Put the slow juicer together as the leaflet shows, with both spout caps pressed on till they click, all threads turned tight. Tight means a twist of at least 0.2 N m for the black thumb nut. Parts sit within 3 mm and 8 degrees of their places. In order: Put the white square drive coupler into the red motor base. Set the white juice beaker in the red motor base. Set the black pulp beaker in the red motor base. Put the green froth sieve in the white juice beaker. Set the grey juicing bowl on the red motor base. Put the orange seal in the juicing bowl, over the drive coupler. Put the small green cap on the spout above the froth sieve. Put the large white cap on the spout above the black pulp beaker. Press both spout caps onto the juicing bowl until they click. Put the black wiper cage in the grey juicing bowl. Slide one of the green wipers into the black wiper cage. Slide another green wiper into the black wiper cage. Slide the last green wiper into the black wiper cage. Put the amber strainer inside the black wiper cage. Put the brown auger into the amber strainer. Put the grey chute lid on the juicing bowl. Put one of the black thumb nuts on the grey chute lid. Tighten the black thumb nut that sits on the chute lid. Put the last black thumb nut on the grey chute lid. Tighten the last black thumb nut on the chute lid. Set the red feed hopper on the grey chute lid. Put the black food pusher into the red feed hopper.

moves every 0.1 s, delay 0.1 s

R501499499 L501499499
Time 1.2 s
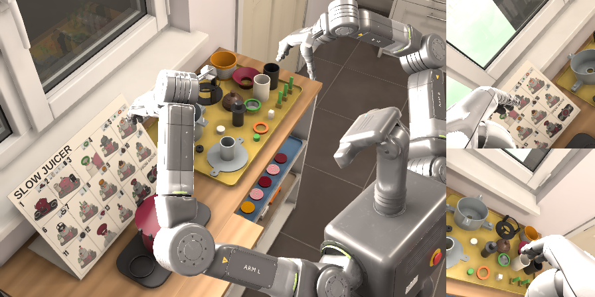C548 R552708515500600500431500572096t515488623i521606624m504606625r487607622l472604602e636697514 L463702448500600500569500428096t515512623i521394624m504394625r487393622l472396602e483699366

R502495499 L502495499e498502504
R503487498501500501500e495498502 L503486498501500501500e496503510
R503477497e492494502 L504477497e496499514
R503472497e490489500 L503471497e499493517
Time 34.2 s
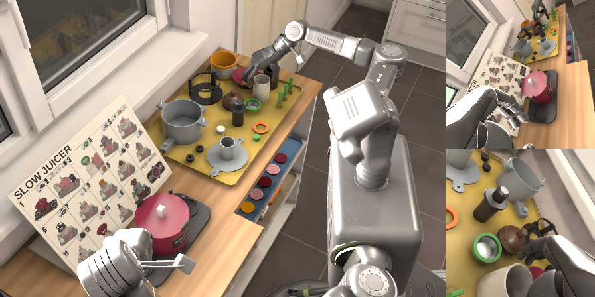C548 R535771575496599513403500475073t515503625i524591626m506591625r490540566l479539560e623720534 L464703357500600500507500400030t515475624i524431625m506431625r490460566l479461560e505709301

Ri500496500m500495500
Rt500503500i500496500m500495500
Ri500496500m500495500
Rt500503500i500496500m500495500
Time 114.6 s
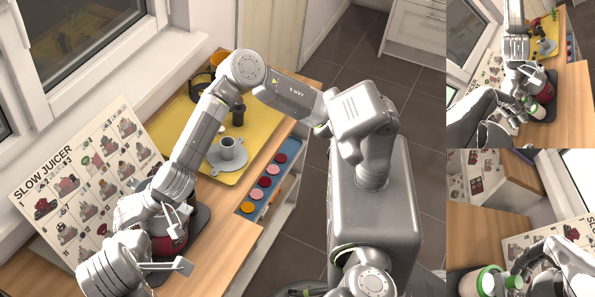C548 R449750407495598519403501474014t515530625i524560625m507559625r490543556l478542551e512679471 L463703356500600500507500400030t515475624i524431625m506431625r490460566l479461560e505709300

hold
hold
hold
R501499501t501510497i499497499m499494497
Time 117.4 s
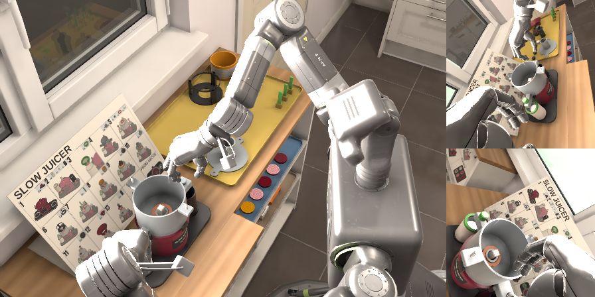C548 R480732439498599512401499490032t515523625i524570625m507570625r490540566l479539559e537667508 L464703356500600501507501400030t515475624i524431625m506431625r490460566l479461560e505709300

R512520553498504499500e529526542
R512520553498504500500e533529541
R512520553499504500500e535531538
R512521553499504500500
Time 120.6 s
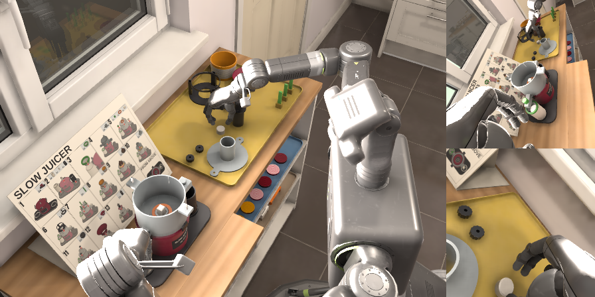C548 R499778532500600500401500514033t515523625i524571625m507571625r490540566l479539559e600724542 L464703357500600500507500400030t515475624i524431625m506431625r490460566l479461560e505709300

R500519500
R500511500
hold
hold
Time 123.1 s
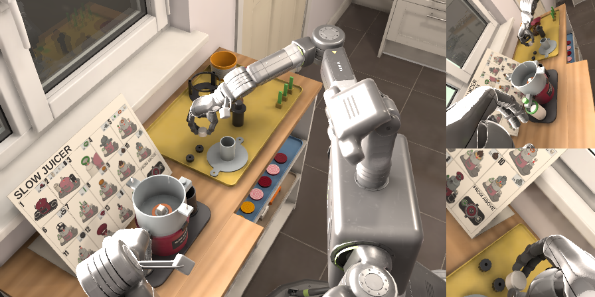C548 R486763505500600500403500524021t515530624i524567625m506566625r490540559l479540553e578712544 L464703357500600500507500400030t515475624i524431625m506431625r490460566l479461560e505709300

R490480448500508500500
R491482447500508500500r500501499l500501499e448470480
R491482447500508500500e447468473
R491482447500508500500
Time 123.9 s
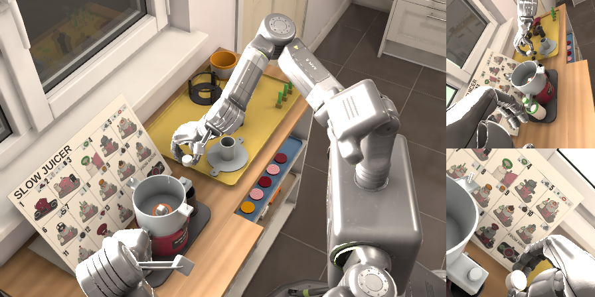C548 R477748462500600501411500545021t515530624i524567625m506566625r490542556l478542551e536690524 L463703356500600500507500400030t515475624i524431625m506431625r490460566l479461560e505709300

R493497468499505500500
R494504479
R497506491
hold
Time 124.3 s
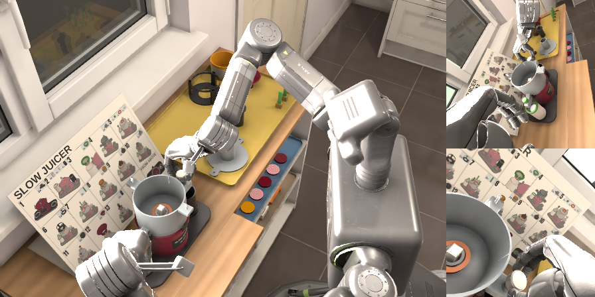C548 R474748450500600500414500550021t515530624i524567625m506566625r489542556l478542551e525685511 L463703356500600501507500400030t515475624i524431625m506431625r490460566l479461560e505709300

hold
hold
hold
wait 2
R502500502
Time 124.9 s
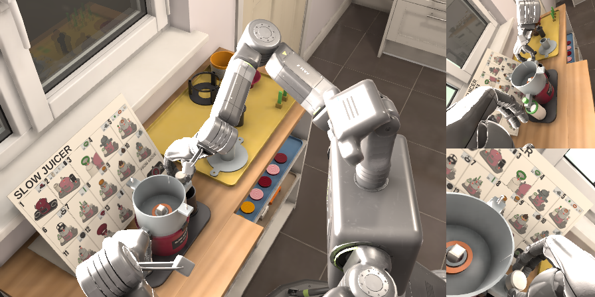C548 R474748450500600500413500550021t515530624i524567625m506566625r489542556l478542551e525686510 L463703356500600500507500400030t515475624i524431625m506431625r490460566l479461560e505709300

hold
R501499502
hold
R501499501
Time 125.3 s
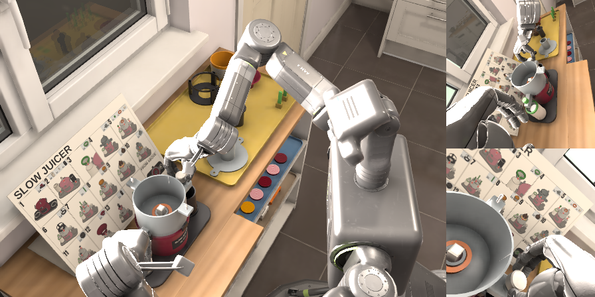C548 R474749451500600500413500550021t515530624i524567625m506566625r489542556l478542551e525686511 L463703356500600500507500400030t515475624i524431625m506431625r490460566l479461560e505709300

hold
R503500500501500501500 L500501506500498500500t500503500i500497500m500497500
R504501500 L498504515500496500500
R504503500501500501500t500515496i499491498r500501500 L495513526500492500500
R503505501 L492523536500488500500
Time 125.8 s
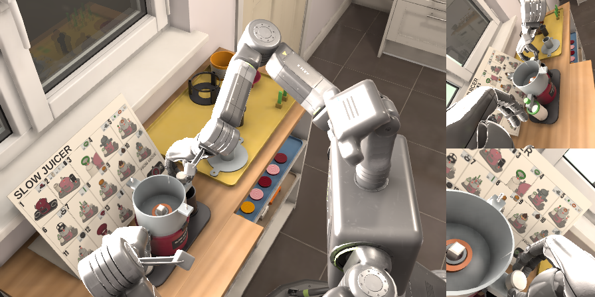C548 R475749450499600501413499550021t515530624i524567625m506566625r489542556l478542551e525686510 L463704360500600501510501401035t515478624i524428625m506428625r490460566l479461560e505709301

R502506501 L490532543500484500500
R501506500 L489535545500483501500
R501505500t502514496i499494498m500493497 L489535546500483501500
Rt502511497i499495498m500494498 L489535546500483500500
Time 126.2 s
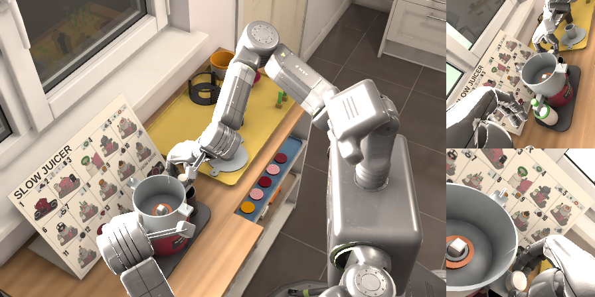C548 R475752450499600501414499550021t514530624i524566625m506566625r490543556l478542551e524687510 L458718377500600500532500405036t515478624i524428625m506428625r490460566l479461560e502714304

R501500501 L490535545500482500500e490509515
L490532541501482501500
Rm500495498 L490531538501485501500
L489531537500490501500
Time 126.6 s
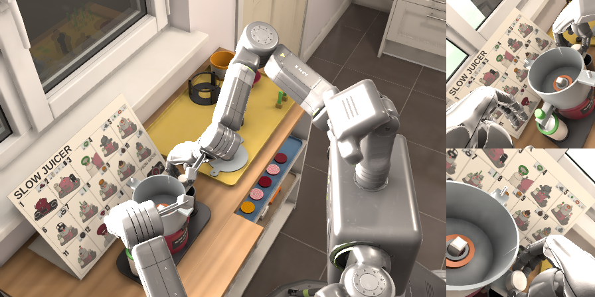C548 R475752450499600501414499550021t515529624i524566625m506566625r490543556l478542551e524687510 L453731394500600501554500416036t515478624i524428625m506428625r490460566l479461560e498718311

L489529533500494501500
L492522525500496501500
L495513515
hold
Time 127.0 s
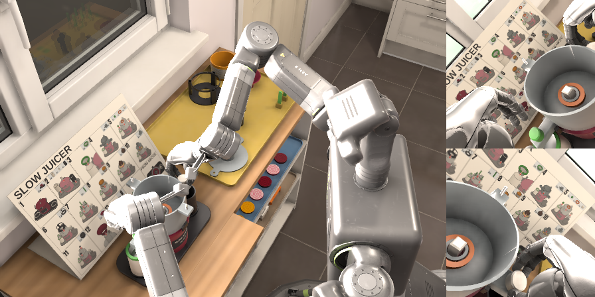C548 R475752451499600501413499550021t515529624i524566625m506566625r490543556l478542551e524687510 L449743406500600500561500420036t515478624i524428625m506428625r490460566l479461560e493722319

hold
L501499499
hold
hold
L501499500
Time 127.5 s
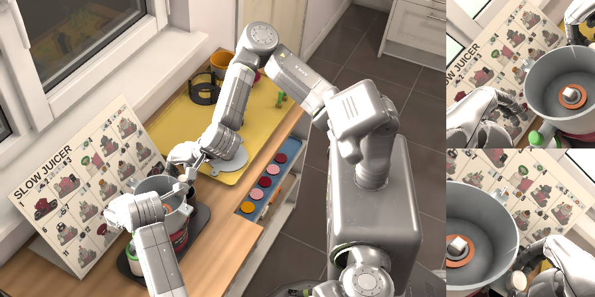C548 R475752450499600501413499550021t515529624i524566625m506566625r490543556l478542551e524687510 L449743407500600500561500420036t515478624i524428625m506428625r490460566l479461560e493723320

L502499501
hold
L502498501
hold
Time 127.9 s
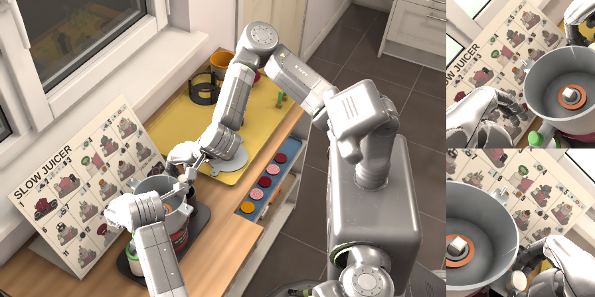C548 R475752450499600501414499550021t515529624i524566625m506566625r490543556l478542551e524687510 L449743407500600500561500420036t515478624i524428625m506428625r490460566l479461560e493723321

hold
hold
L500509500500499500500
L500519500
L500524500
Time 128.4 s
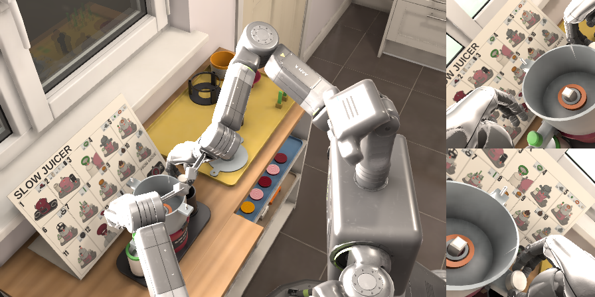C548 R475752451499600501414499550021t515529624i524566625m506566625r490543556l478542551e524687510 L449745407500600500561500421036t515478624i524428625m506428625r490460566l479461560e493723321

L500519500
L501511500
L501503500
hold
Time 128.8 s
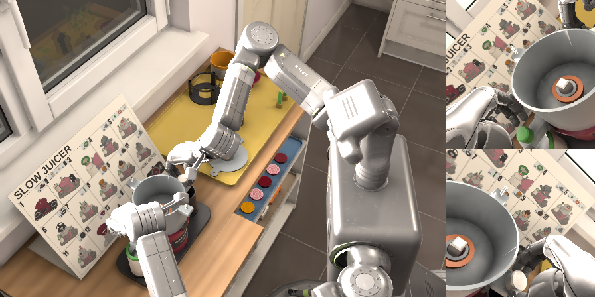C548 R475752450499600501413499550021t515529624i524566625m506566625r490543556l478542551e524687510 L449752407500600500561500421036t515478624i524428625m506428625r490460566l479461560e494728320

hold
Rt501517495i498491498m500492498 Lt500495500i500505500m500505500
R501499500500501500500t502520494i498490497m500491497 L501499500500501499500
Li500505500m500505500
Ri499489497 L501499500500500500500t500496500i500505500m500505500
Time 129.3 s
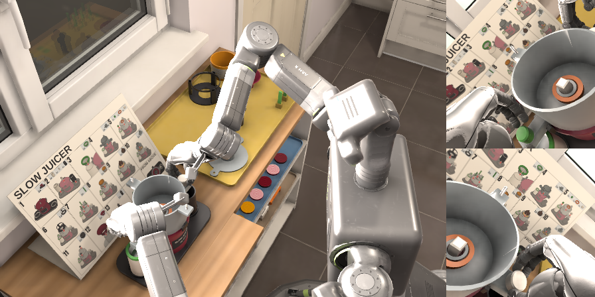C548 R475752450499600501414499551021t515530624i523566625m506566625r490543556l478542551e524687510 L449752407500600500561500421028t515475624i524431625m506431625r490460566l479461560e494728320

Rm500491496 Li500505500m500505500
Lt500497500i500506500m500505500
Lt500497500i500506500m500505500
Lt500496500i500506500m500505500
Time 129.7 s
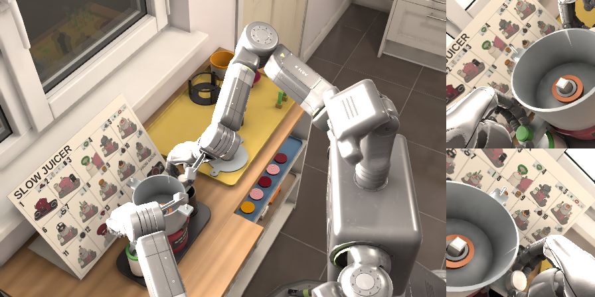C548 R475752450499600501414499551020t515530624i524566625m506565625r490543556l478542551e524687510 L449752407500600500561500421019t515471624i524438626m506437625r490460566l479461560e494728320

Lt500501500i500502500m500501500
R501500500 Lt501489497i499505498m500504498r500500499l500500499
R501501500 L501500500t502478492i498510496m500509495r500500497l500500497
R501502500 L501502500t503470488i497514494m499513493l501500497
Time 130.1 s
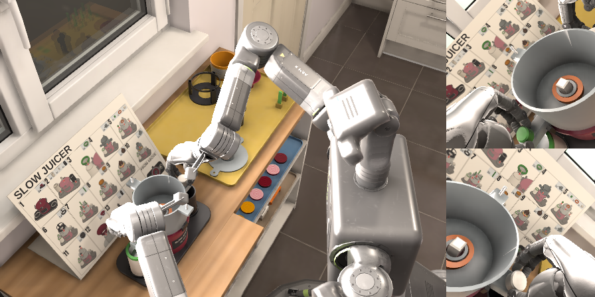C548 R475752451499600501414499551020t515530624i524566625m506565625r490543556l478542551e524687510 L449752407500600500561500421016t515471624i524441626m506439625r490460566l478461559e494728320

R501503500t502522493m500491497 L501503500t503473489r500500497
R501505500500499500500t503525491i497488496m500489496 L501504500t503473489i497514494m499514494r500500497l501499498
R501506500t503527490i497486496m500488496 L501505500m500513494l501500498
R501507500t503528489i497486495m499487495 L501506500r500500497l500500498
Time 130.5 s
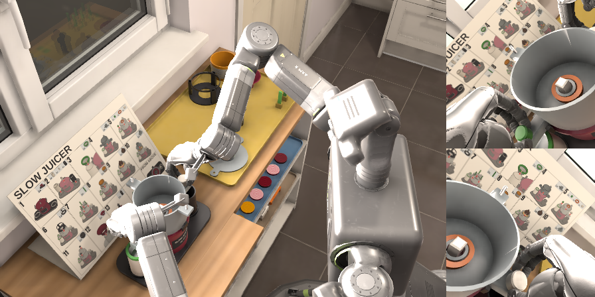C548 R475753450499600501414498551020t515530624i524566625m506565625r490543556l478542551e523688510 L449753407500600501561501421012t515468623i524442625m505441624r490460562l479460556e494728320

L501507500r500500497l500500498
R501506501
R501504501 L501505500r500499497l500499498
R502501501 L501502500
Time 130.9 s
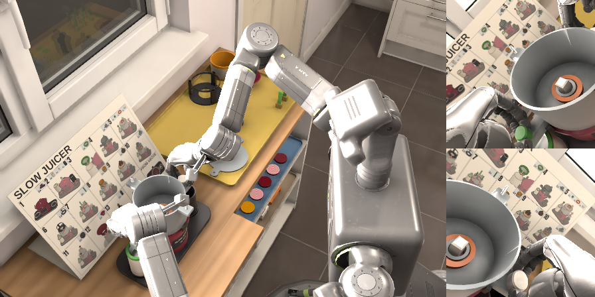C548 R475753450498600501414498550020t514531624i523566625m505565625r490543556l478542551e523688510 L449753407499600501561501421012t515468623i524442625m505441624r490460559l479460553e494729320

R501499501 L501499500
R501497501 L501497500r500499499l500499499
R502495501 L501496500
R502495501t503524491i499487496m500488496 L501495500
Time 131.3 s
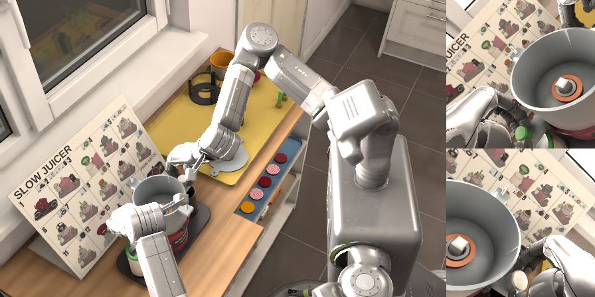C548 R475753450499600501413499550020t514531624i523566625m505565625r490543556l478542551e523688510 L449753407500600500561500421012t515468623i524442625m505441624r490459557l478459552e494728320

R502495500t503521493i499489497m501490497 Lr499499499
Rt503523491i498487496m501489496
Rt503526490i498485495m500487495
Rt502519494i498489497m500491497
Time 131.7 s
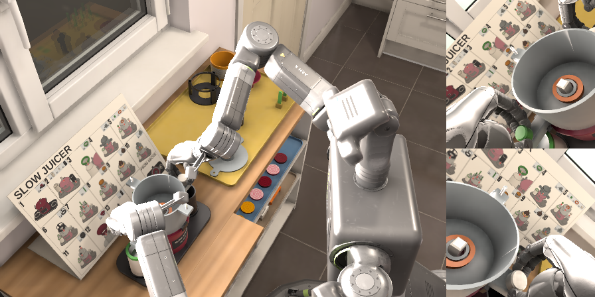C548 R475752451499600501414499550020t515530624i524566625m507566625r490543556l478542551e524688510 L449752407500600500561500421012t515468623i524442625m505441625r490458556l478458551e494728320

hold
R501501500 L501501500
R501504500 L501504500
R501505500e499500499 L501506500
R501505500 L501506500
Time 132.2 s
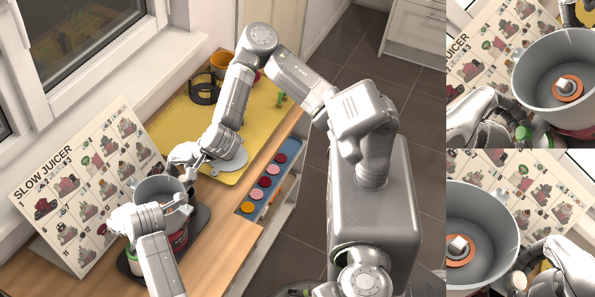C548 R475753451499600501414499550020t515530624i523566625m507566625r490543556l478542551e524688510 L449753407500600500561500421012t515468623i524442625m505441625r490458556l478458551e494728320

R501506500t502521493m499490497 L501506499
R500508500t502524491i498487496m499489496 L501508499
R500508500t503527490i498486495m499487495 L501509500
R501509500t503528489i498485495
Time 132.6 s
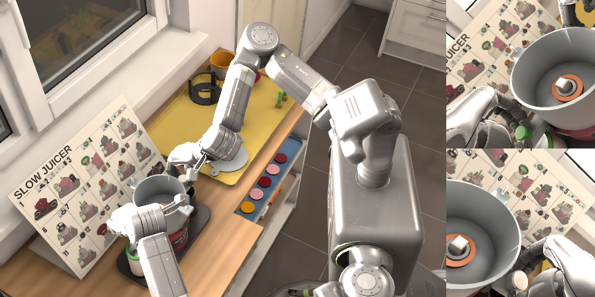C548 R475753450498600501414498550020t515530624i523566625m506565625r490543556l478542551e523688510 L449753407499600501561501421012t515467623i524442625m505441625r490458556l478458551e494729320

R501507500 L500508500
R501504500500500499500 L500505499
R501500500t504529489i499488497m500486495 L501502499
R501497500 L501498499
R501496500 L501496499
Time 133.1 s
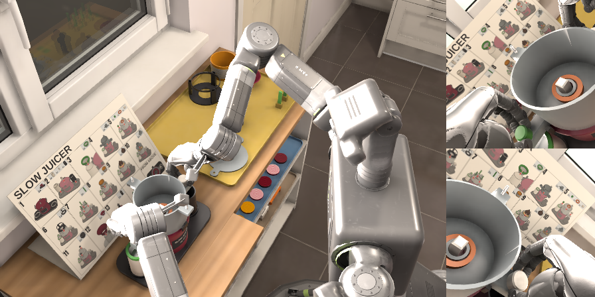C548 R475753450498600502414498550020t515530624i523566625m505565625r490543556l478542551e523688510 L449753407500600501561501421012t515468623i524442625m505441624r490458556l478458551e494729320

R501495500t503525490i498488496m500488495 L501495500
R501494500t502520493i498490497m500490496
L502496500
hold
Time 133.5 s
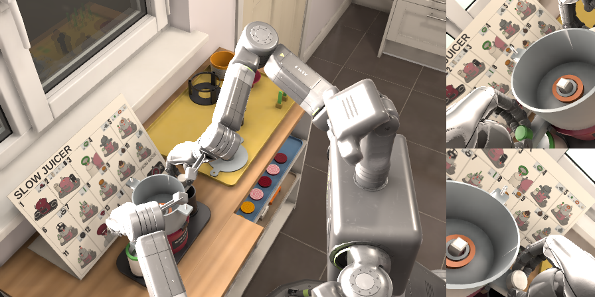C548 R475752450499600501414498550020t515531624i524566625m506565625r490543556l478542551e524687510 L449752407500600500561500421012t515467623i524442625m505440625r490458556l478458551e494728320

hold
hold
R501502500 L501503500
R502506500 L501506500
R501507500 L501508500
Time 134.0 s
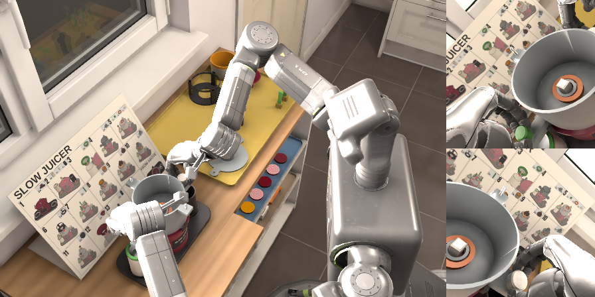C548 R475752451499600501414498550020t515530624i524566625m506565625r490543556l478542551e524687510 L449752407500600500561500421012t515467623i524442625m505440625r490458556l478458551e494728320

R501506500 L501506500
R501508500t502523492i499489497m500489496 L500508499e500501499
R501509500t503526490i498488496m500488495 L500510500
R501509500t503528489i498487496m500486495
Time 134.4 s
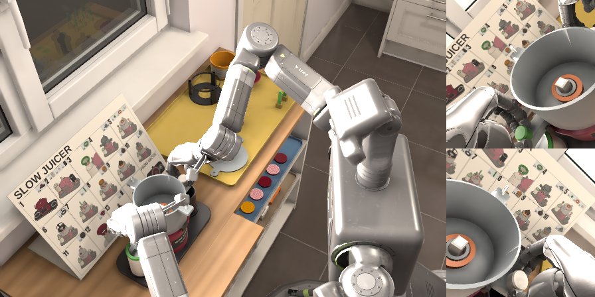C548 R475753451498600502414497550020t515531624i524566625m505565625r490543556l478542551e523688510 L449753407499600501561501421012t515468623i524442625m505441624r490458556l478458551e494728319

L500510499
R501506500 L500507499
R501503500 L500504499
R501499500e501496498 L500500499t505473489i497514495r500499500
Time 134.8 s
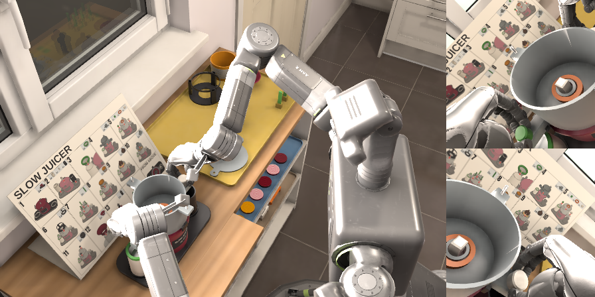C548 R475753451497600501414497550019t515531624i524566625m505565625r490543556l478542551e523689510 L449753407499600502561502421012t514468624i524442625m505441624r490458556l478458551e494728319

R501496500 L500497499
R501495500 L501495499
R501494500t502521492i499490497m500490496 L501494499
Rt502520493i499491498 L502495500
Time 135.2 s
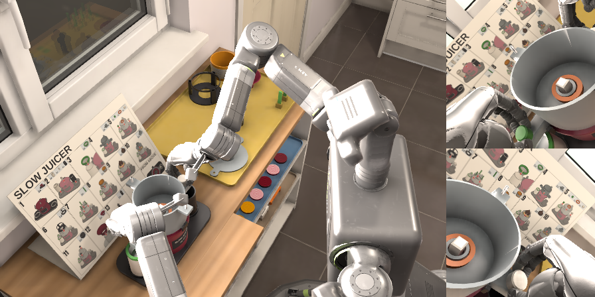C548 R475753450499600501414498550020t515531624i524566625m506565625r490543556l478542551e524687510 L448753407500600501561500421012t515468624i524442625m505440625r490457556l478458551e494728319

Rt502523492i498489497m500488495
Rt502525490i498488496m500487494
Rt503528489i498486496m500485494
hold
R501499500 L501499500
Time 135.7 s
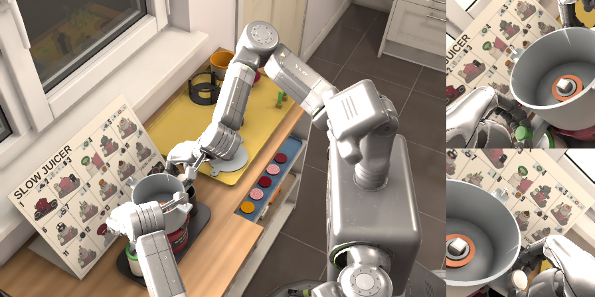C548 R475752450499600501414498550019t515531624i524566625m506566625r490543556l478542551e524687510 L449752407500600500561500421012t515468624i524442625m505441625r490457556l478458551e494727320

R501501500 L501501500
R501502500 L501502500
R501502500t502521493i498490497m500489496 L501502500
Rt502522492i498489497m499488495 L501501500
Rt502520493i498491497m499490496
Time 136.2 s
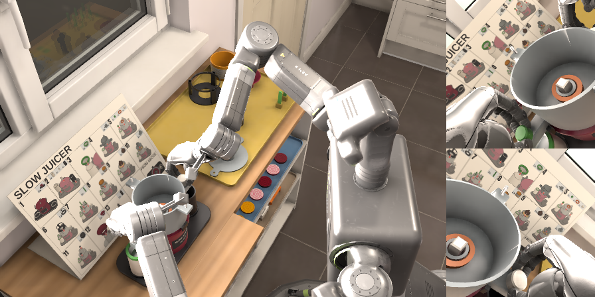C548 R475753451499600501414498550020t515531624i524566625m506566625r490543556l478542551e524687510 L449753407500600501561500421012t515468624i524442625m505441625r490457556l478458551e494728320

hold
hold
Rt501510497i499495499m500495498 Lt502486495i498508497m500507497
Rt500499500i500500501m500499500 Lt500499500i500501500m500501500
Ri500501500m500501500 Lt500501500i500499500m500499500
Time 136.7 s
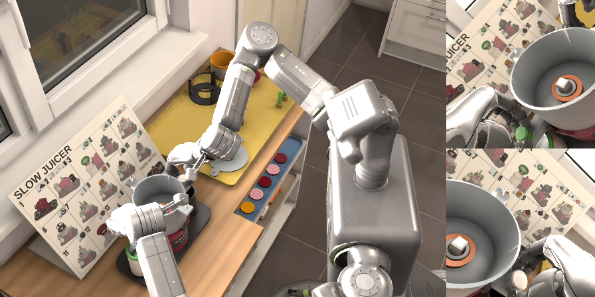C548 R475753450499600501414498550020t515530624i524566625m505566625r490543556l478542551e524687510 L449753407500600501561501421012t515468624i524442625m505441625r490457556l478458551e494728319

Rt500499500i500502500m500502500 Lt500501500i500498500m500498500
Rt500499500i500502500m500502500 Lt500501500i500497500m500498500
Rt500498500i500503500m500503500 L501498499t501502500i500497500m500497500
Rt500491500i500507500m500507500r500499502l500499503 L501490500t501507500i500489500m500491500r500501502l501502502
Rt500492500i500505500m501505500r500498506 L501482500t501506500i500490500r500502506l500501503
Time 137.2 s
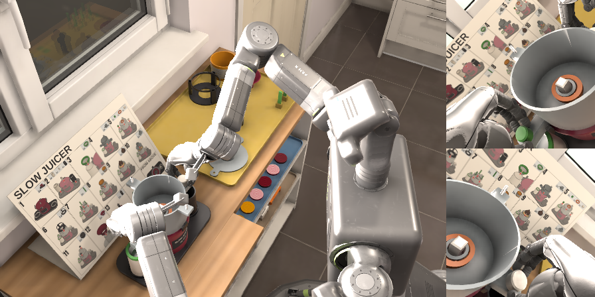C548 R475753451499600501414498550026t515527624i524569626m505569625r490543556l478542551e524687510 L449753407500600500561500421019t514472624i524439625m505438625r490457556l478458551e494728320

R501495500i500502500r500499505l501498506 L501483500t500503500i500493500m501495500r500500505l500502506
R502490500 Li500499500r500501503
R501487500r500500502l500500503 Lr500500502l500500503
R501487500r500500502l500500502 Lr500500502l501500502
